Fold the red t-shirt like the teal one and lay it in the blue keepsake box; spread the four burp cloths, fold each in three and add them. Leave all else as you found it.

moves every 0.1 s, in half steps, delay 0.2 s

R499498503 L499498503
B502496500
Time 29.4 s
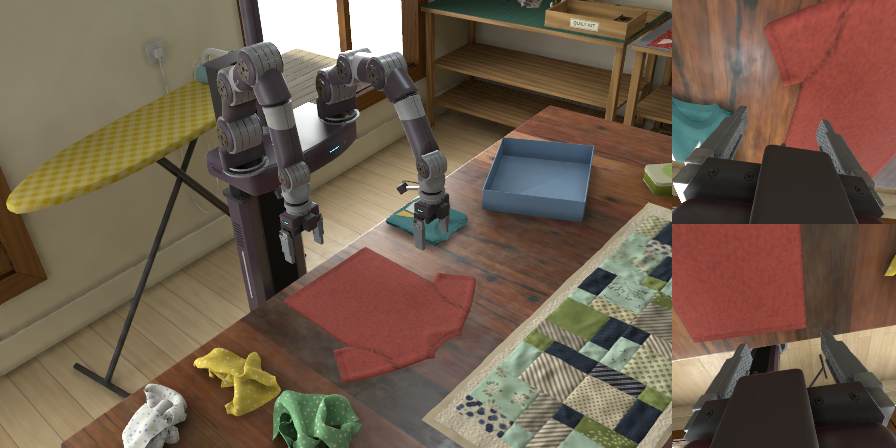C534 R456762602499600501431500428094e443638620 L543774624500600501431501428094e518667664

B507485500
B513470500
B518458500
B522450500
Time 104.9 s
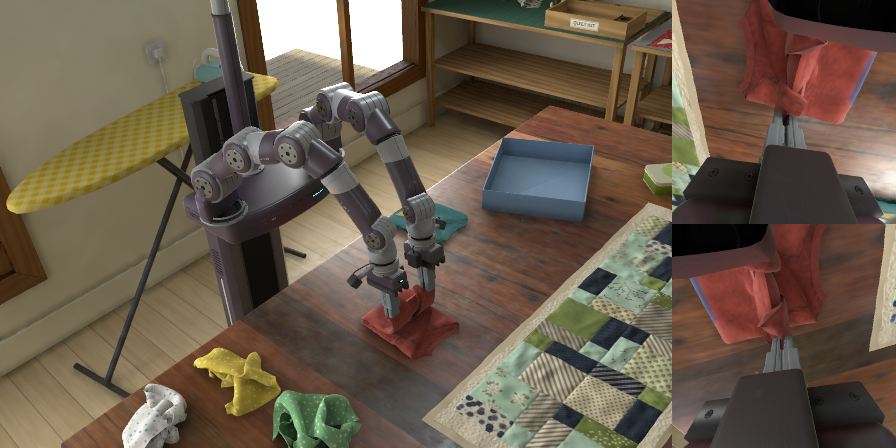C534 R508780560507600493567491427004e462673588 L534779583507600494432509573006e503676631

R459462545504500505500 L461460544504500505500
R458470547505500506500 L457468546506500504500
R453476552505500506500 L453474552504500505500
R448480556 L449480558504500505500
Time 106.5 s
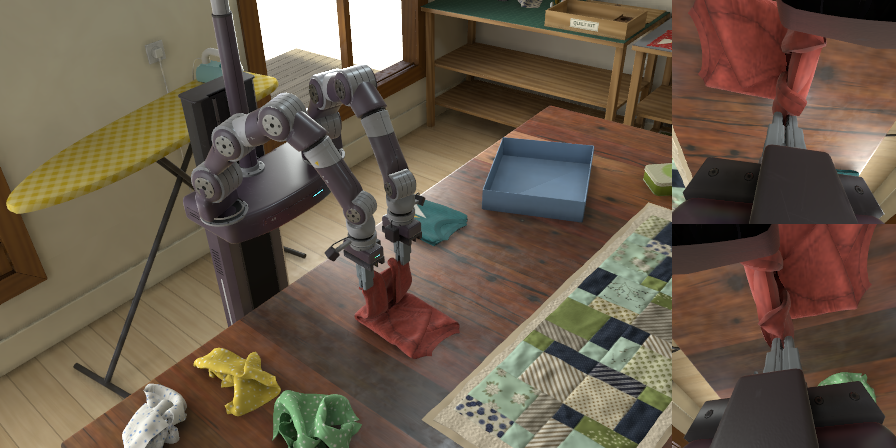C534 R497774572499600500568501426004e456663594 L522772595500600500432500574006e498666637

R529530467 L529530467
R529532467 L531532466
R532538464497500497500 L532540464497500499500
R536542462 L534544463497500497500
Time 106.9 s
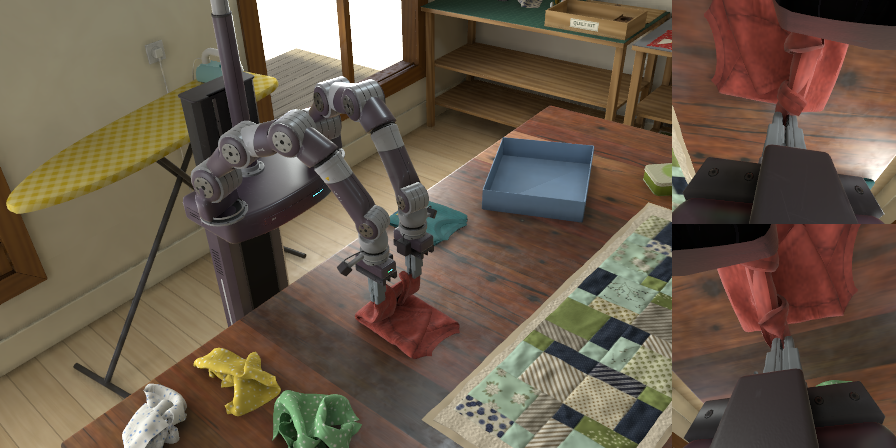C534 R504780565500600500568501426004e461672589 L529779588500600501432500574006e503675632

R534544463496500495500 L533546466496500495500
R529542467496500495500 L529544467496500495500
R522538475496500495500 L522538475496500495500
R516532482496500495500 L516530482496500495500
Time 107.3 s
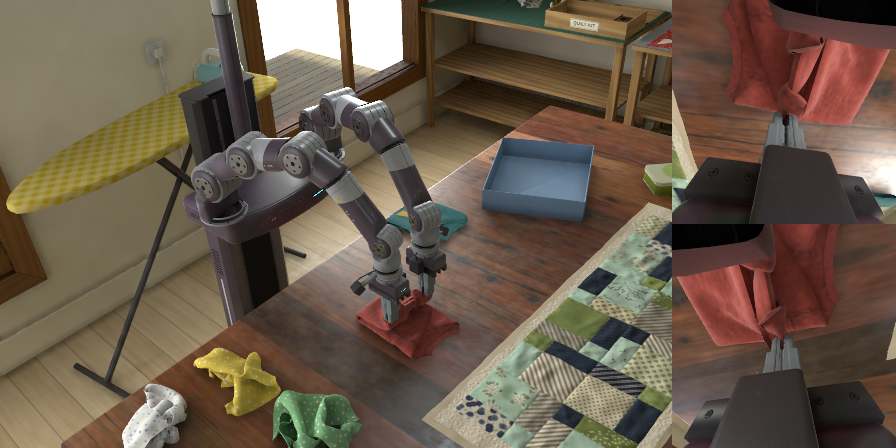C534 R511790557502600498568498426004e466684584 L536788580502600499432502574006e507688627

R511524486495500494500 L512524488493500494500
R507518492 L507520492
R503510497497500497500 L503510497497500497500
hold
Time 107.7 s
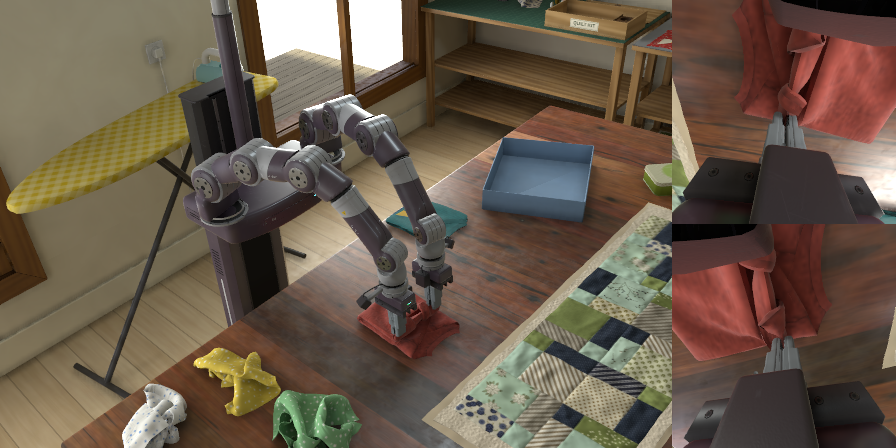C534 R514796554504600496568494427004e467690583 L539794577504600496433506574006e508694626

hold
L499498503
hold
hold
hold
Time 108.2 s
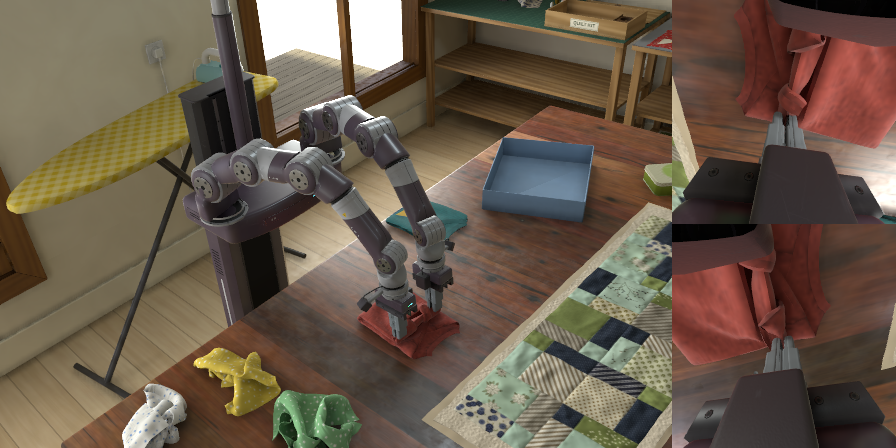C534 R514796553505600495568493427004e468690583 L539795577505600495433507574006e508694626

L502498504
hold
L499498503
hold
hold
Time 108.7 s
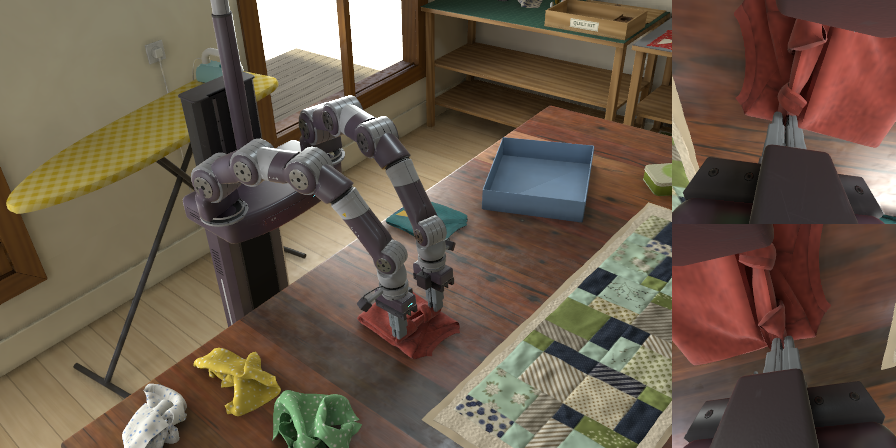C534 R514796553505600495568493427004e468690583 L540795577505600495433507574006e508694626

R499498503500500500508 L498498501500500500505
R500500504500500500519 L496498502500500500516
L496500500
R499500503500500500511 L496500500500500500512
R499500503
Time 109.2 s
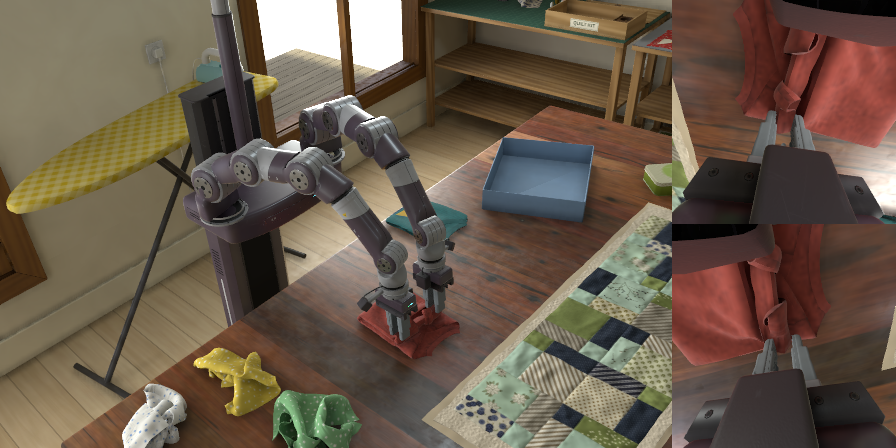C534 R514796554505600495568493427023e468690583 L539795577505600495433507574022e508694626

R501500502 L498500501
R504504498499500498500 L501506497499500498500
R506508493497500497500 L506510493497500497500
R510508487493500494500 L510508489495500494500
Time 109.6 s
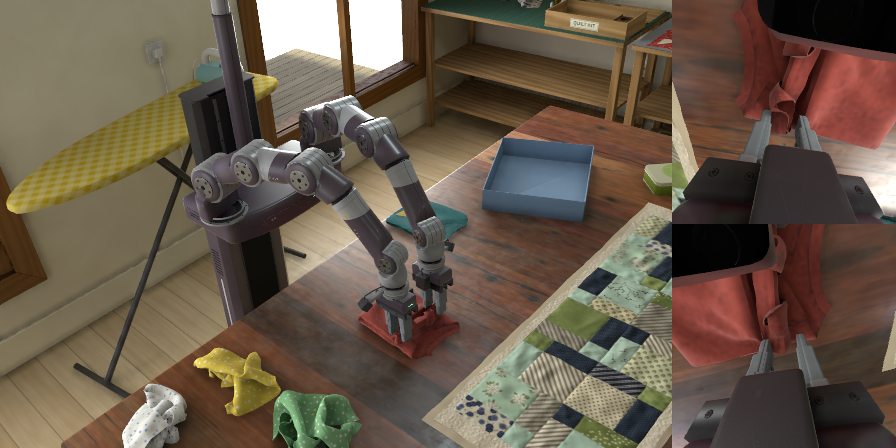C534 R515797554505600495567493427034e468691583 L539796576505600495433507573034e508695625

R515502485491500491500 L514502483491500491500
R518498481491500491500 L517498479491500491500
R521498478491500491500 L519498478490500492500
R521498478491500491500 L521498478490500492500
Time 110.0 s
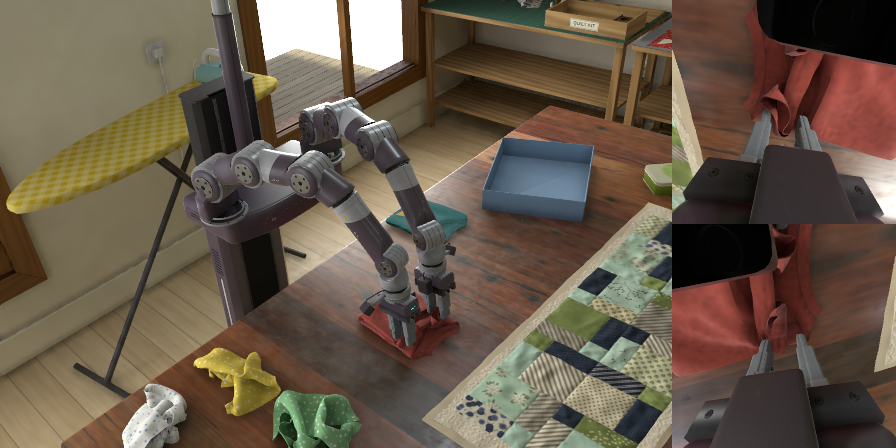C534 R518798550510599490567486427034e468693582 L542797573511599490433514573034e508697625

R521498478489500490500 L521498478491500489500
R520498476489500490500 L521498478491500489500
R522500475491500489500 L522500477489500490500
R522500475491500489500 L522500477489500490500
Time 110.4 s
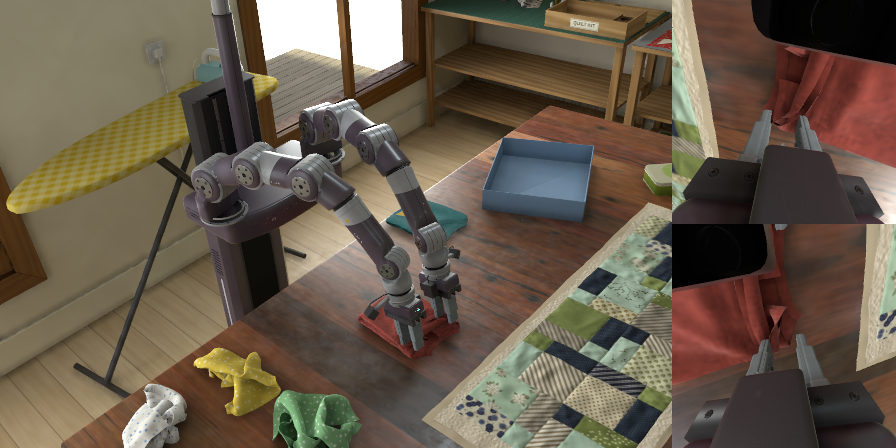C534 R522799545517597484566476428034e468695582 L547797568517597484434524572034e508699624

R521500478489500490500 L521500478491500489500
R518498481489500490500 L518498481491500489500
R513494485491500489500 L512496488491500489500
R503482497 L503480497493500494500
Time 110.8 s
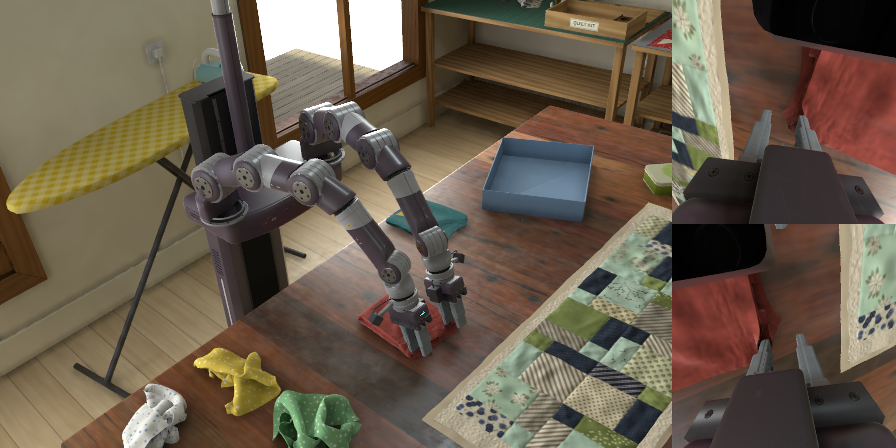C534 R527799540524594477564467430034e469697581 L552798563524594477437533570034e508702624

R494464505500500500500 L495464504500500500500
R490450511502500504500 L490450511503500503500
R485448515504500505503 L485448515504500505500
R477458526509500509500 L476458524509500509500
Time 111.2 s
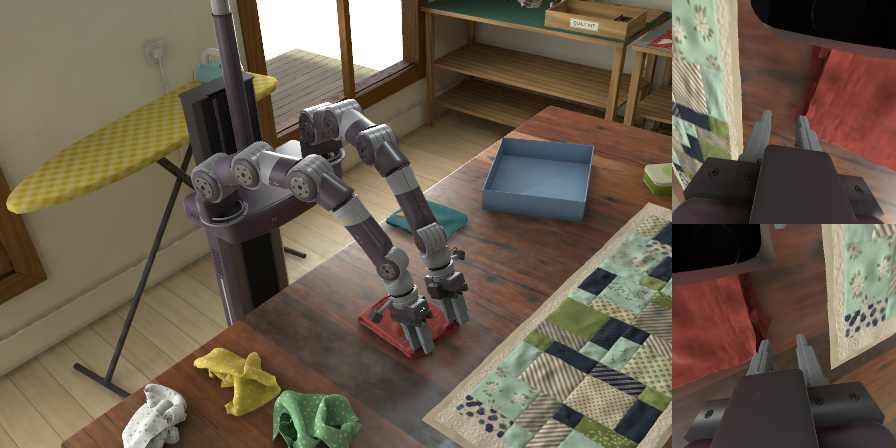C534 R527793540526593476563464431034e467692582 L552792563526593476437535569034e508696625

R468468536513500514500 L468470536513500514504
R457478550516500517500 L456478548516500517500
R445482562517500519503 L445482562519500518500
R433486576517500519500 L432486574519500518500
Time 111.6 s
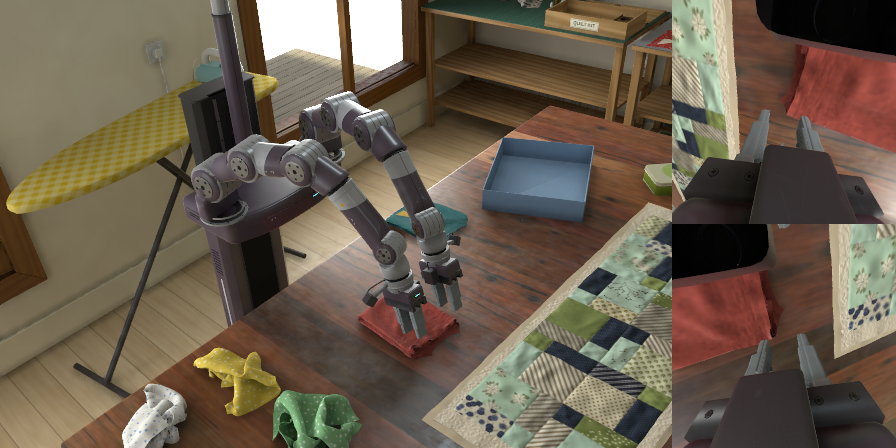C534 R521786547518597483566476429037e465683584 L545785570518597483435525571038e506687627

R431490577516500517500 L431488577516500517500
R453496552512500512500 L451494553510500513500
R481500522 L481498522505500506500
hold
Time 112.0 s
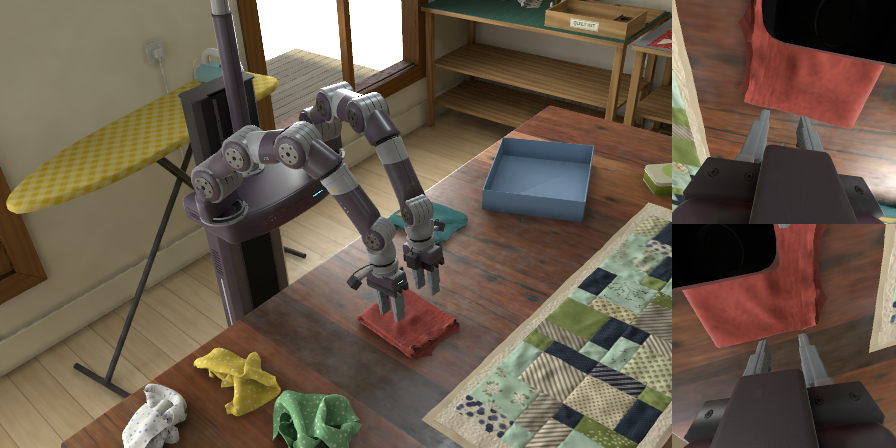C534 R508784560507599493567490427040e463675588 L533782583508599493433511573038e503678631

R500500500
hold
hold
R497496503 L496496502
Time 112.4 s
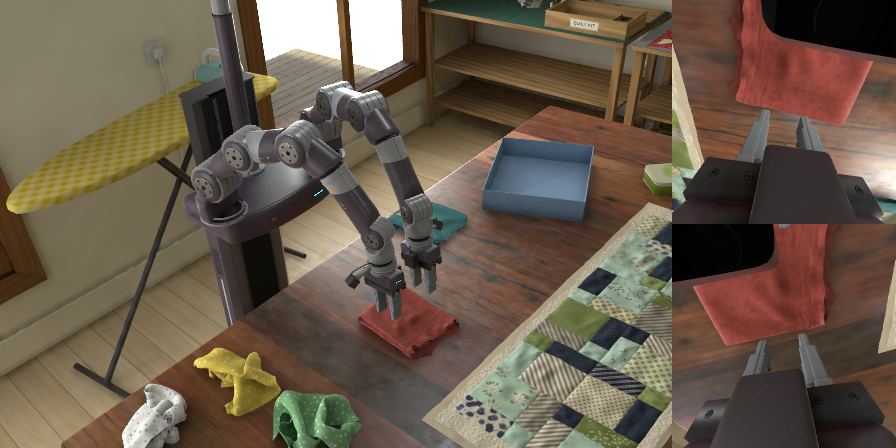C534 R508784560506600494567491427040e463675588 L533783583506600494433509573038e503678631

R497496503 L496498502
hold
hold
hold
R484500518495500494503 L483498521496498495504
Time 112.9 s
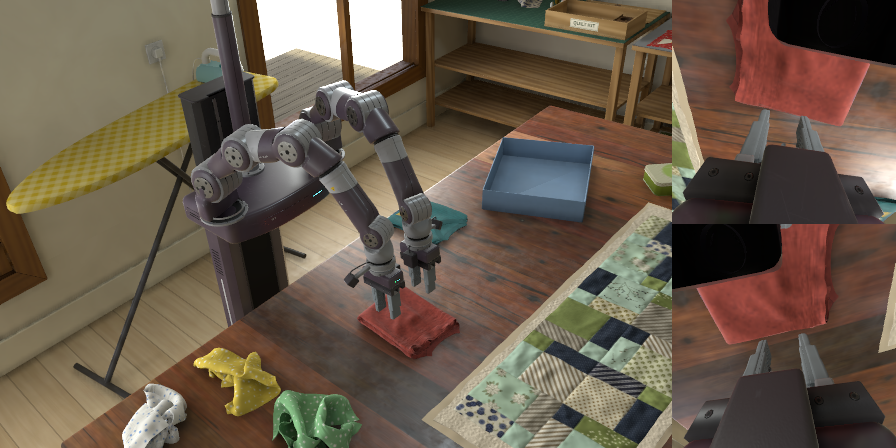C534 R508784561506600494567491427040e463675588 L533783583506600494433509573038e503678631

R472502535489498490504 L469500538491498489506
R464504542486498489500 L464500547487498486500
R465504540488498488500 L465504544488498488500
R468508536488498488500 L470508540488498488500
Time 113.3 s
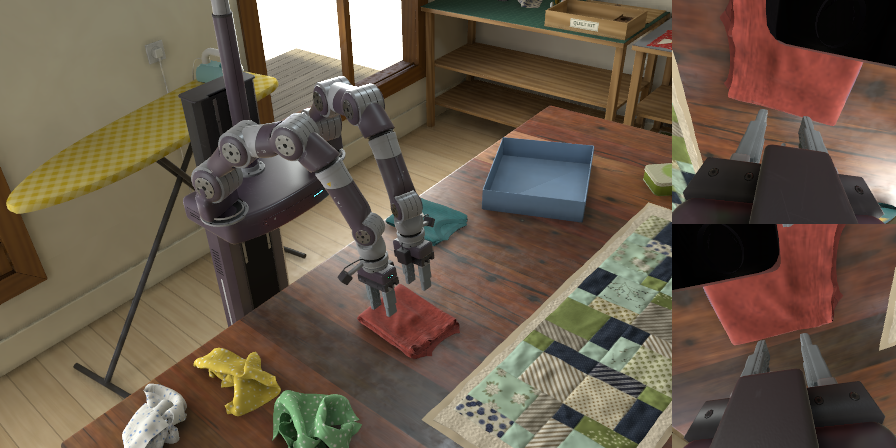C534 R504784565511599489568484428044e461672591 L529783588512599490433515572044e501674633

R473512532488498488500 L472510535488498488500
R473516534488498488500 L469514534486498489500
R474520536487498486503 L468518532486498489500
R470528535487500486500 L469526534488500488500
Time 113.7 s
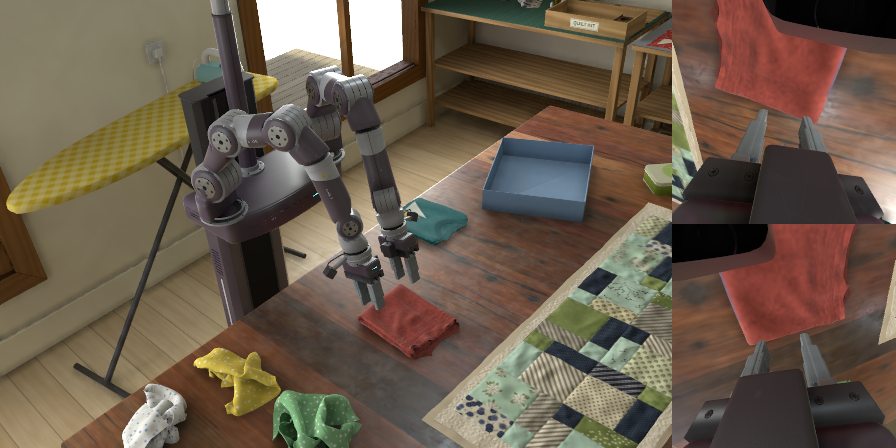C534 R498787573521595479566470431044e454671599 L522785596522595479434530569044e493671641

R470534531488500488500 L472532535490500487500
R477532521489500490500e462538523 L482532528491500489500e466550552
R483528512490500492500e497514508 L489530520491500491500e483532525
R493526508492500493500e512504501 L492526512492500493500e494518501
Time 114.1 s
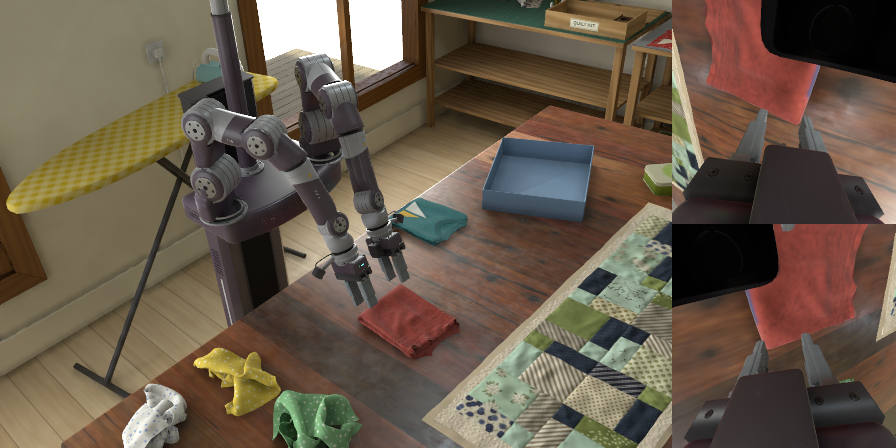C534 R493793578530591471563458435047e440681608 L517791602531590471437543565044e484682654

R498524505495500494500e511508500 L494524507e499514492
R499522503 L497524503
R500522500 L500522500
R502518499 L502518499
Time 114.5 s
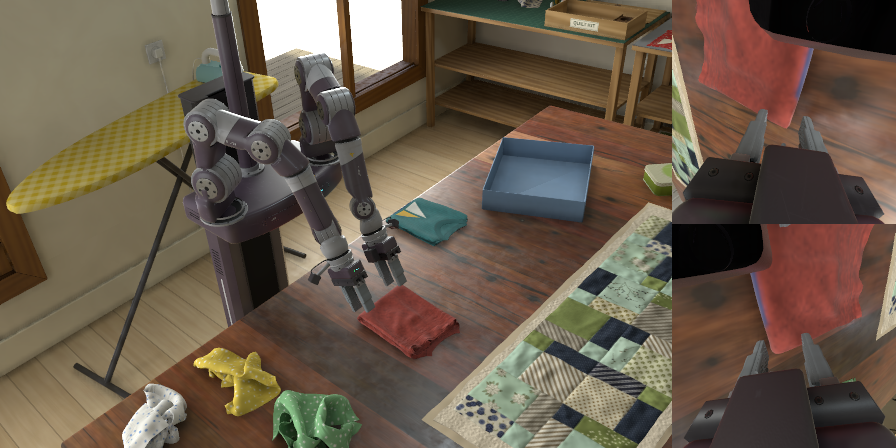C534 R492798579534588467561453437047e443684608 L516796603534588467439547564044e483686654

R500510500
hold
hold
L498498501
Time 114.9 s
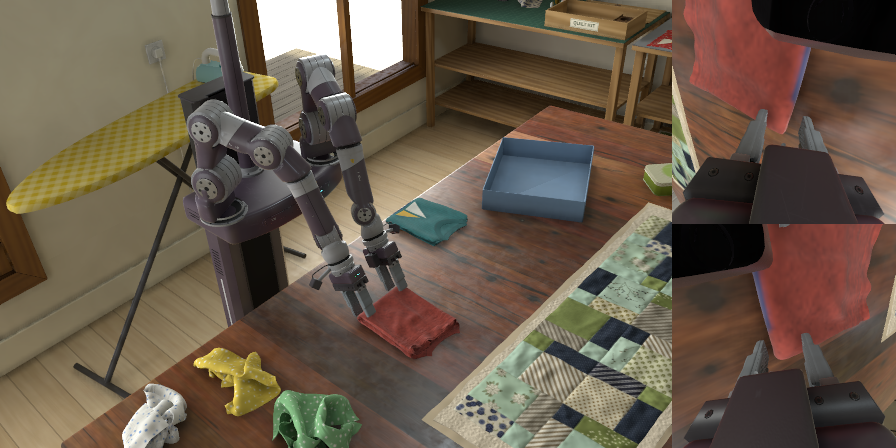C534 R493801579534588467561453437047e444687608 L517799603534588467439547564044e484688654

hold
hold
R502500499
hold
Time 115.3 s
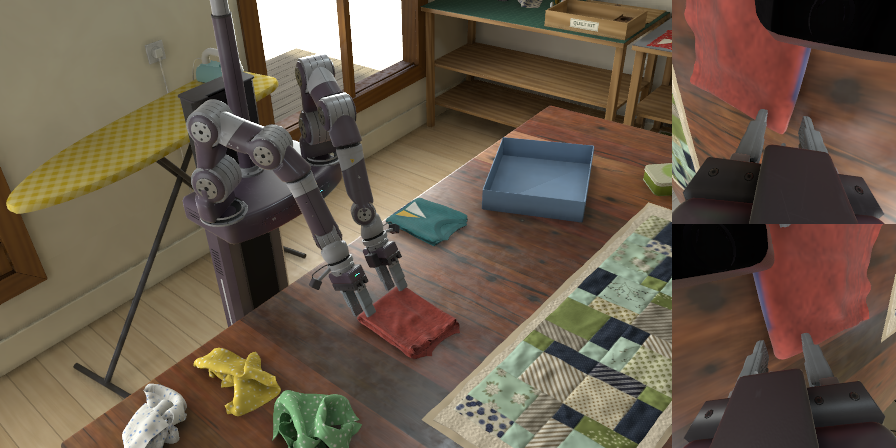C534 R493801579534588467561453437047e444687608 L517799603534588467439547564044e484688653

R500498500
hold
hold
R500502500 L505504496
R502508499 L508508490
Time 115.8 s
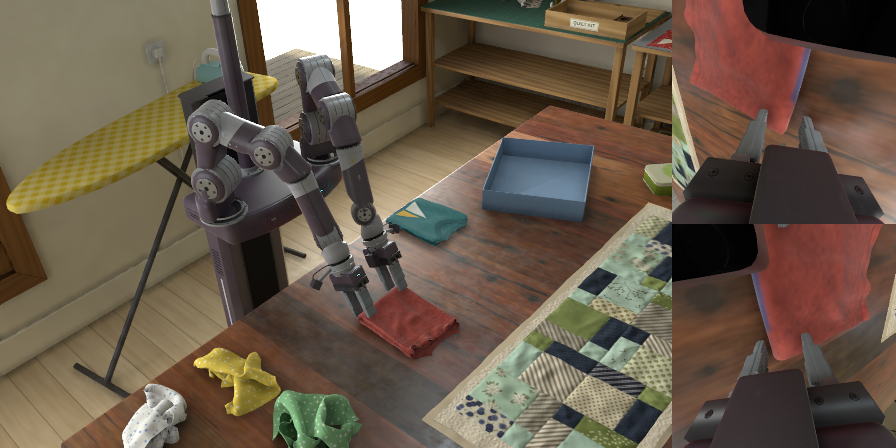C534 R493801579534588467561453437047e444687608 L517799603534588467439547564044e484688653

R501508497 L508508490
R501504497500500500493e511502495 L506502493500500500496e508500483
R501502497e513500494 L504502498
R505502496500500500495 L503502497500500500494
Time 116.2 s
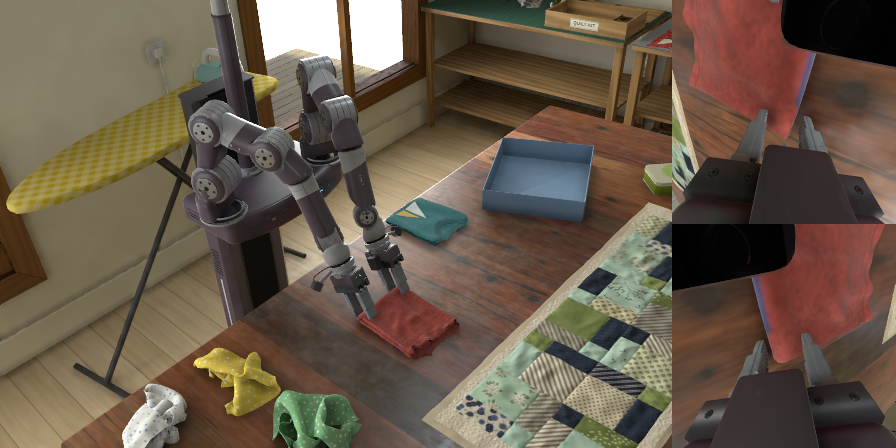C534 R493802578534588467561453437047e445688607 L519800601534588467439547564044e485690651

R503502497 L502502499
R503500497500500500493 L503500497500500500493
R503502497 L503502497
R503502497500500500494 L503502497500500500494
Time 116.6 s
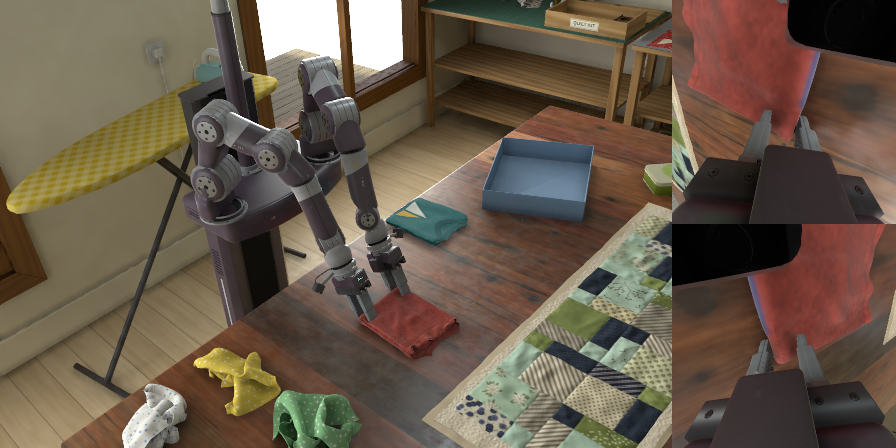C534 R494803577534588468562453437027e447689606 L519801600534588468439547564027e486690649

R504502498 L503502497
R504502498500500500494 L503502497500500500494
R505502496 L505502496
R505502496499500498492 L505500496499500498492
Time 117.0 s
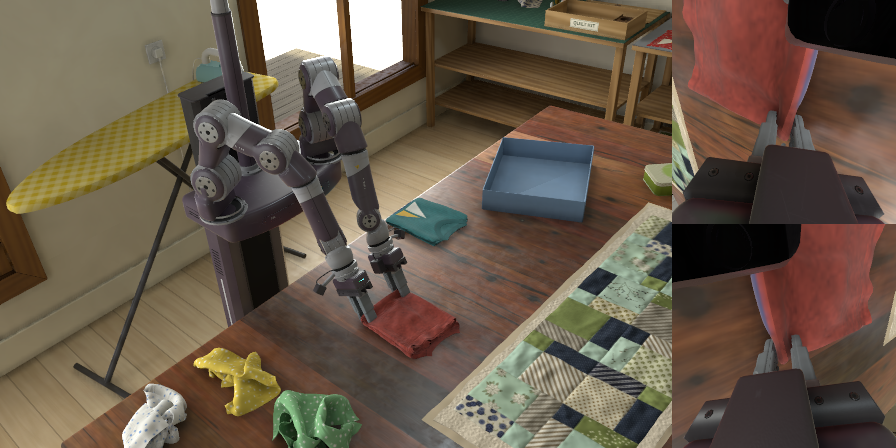C534 R495803577534588468562453437016e448689606 L520802599534588468439547564015e487691648

R503502497499500498492 L504500498499500498492
R500504500500500500495 L500502500
R498504501501500502495
hold
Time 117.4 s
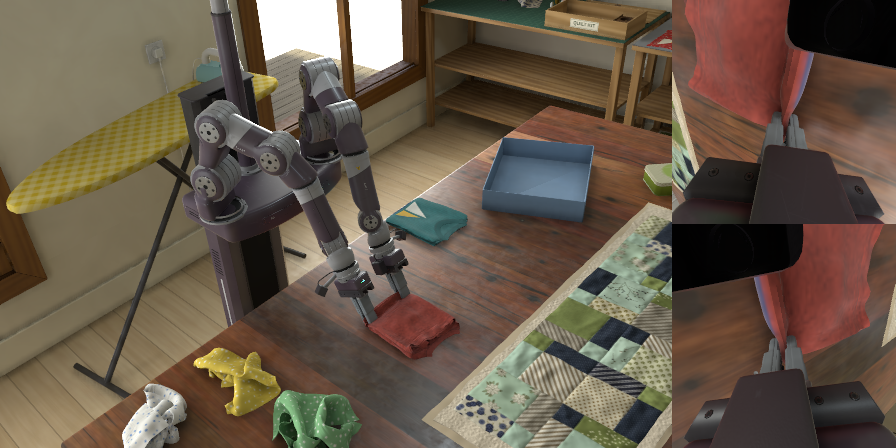C534 R496803576535588467561452437008e448690605 L521802598534588467439547564009e487691648

hold
hold
hold
hold
hold
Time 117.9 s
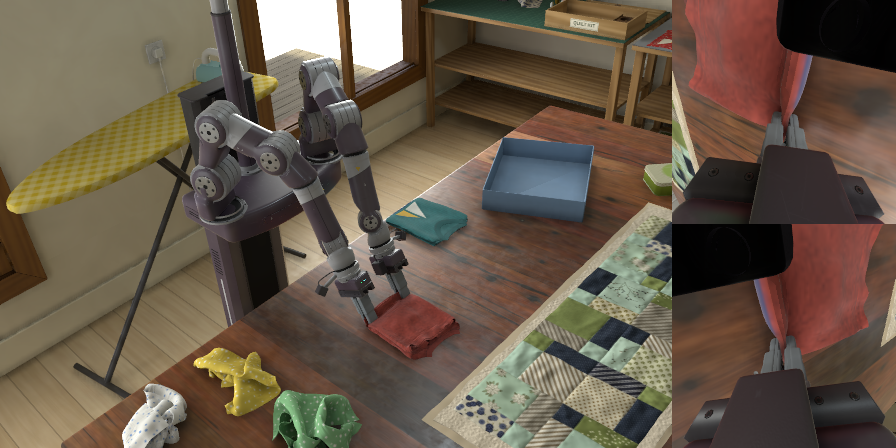C534 R496803576534588467561452437008e448690605 L521802598534588467439547564009e487691648

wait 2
R498494501504502505500e480504505 L501490502503500503500
R499482498507502506500 L501478502505500506500
R499472498508500507500 L500472500508500507500
R501468497506500508500 L501468497508498507500
R505464496509500509500 L503464497509498509500
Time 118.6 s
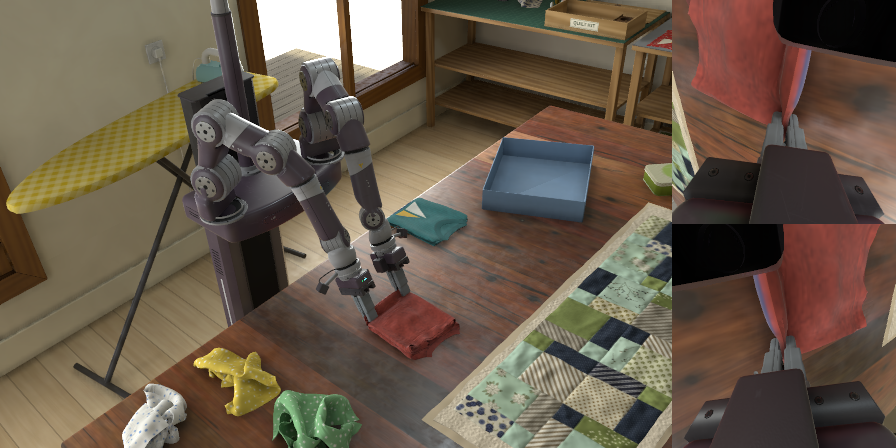C534 R496800575531590470563457435007e447687605 L521799598531590470438543565008e489686645

R506462495511500510500 L505460496509500511500
R506460493511500510500 L506460495509500511500
R507460492509500511500 L509462491510500508500
R507464492509500509500 L508464490508500507500
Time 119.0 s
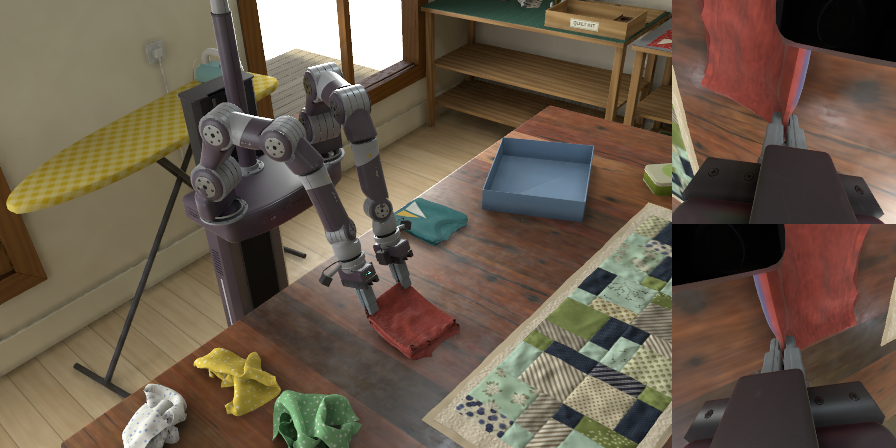C534 R498793574525594477565466432007e455675600 L522791597524594476434534567008e495674637

R506470493507500506500 L507468490505500506500
R506472493504500505500 L510470493505500502500
R504470494503500507500 L509472496505500502500
R501470493506500508500 L509468496507500506500
